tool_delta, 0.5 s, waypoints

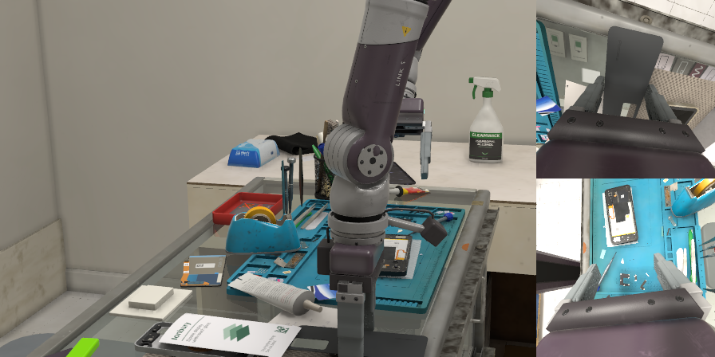R 195 385 1445, -12 80 -59, -98 0 20, 94. L 92 468 989, -2 100 -1, -27 -1 -96, 72. Base. Camera 486, -1 26 96, 100 3 0

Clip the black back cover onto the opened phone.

R500500500 L523501495500500500494 B500500500
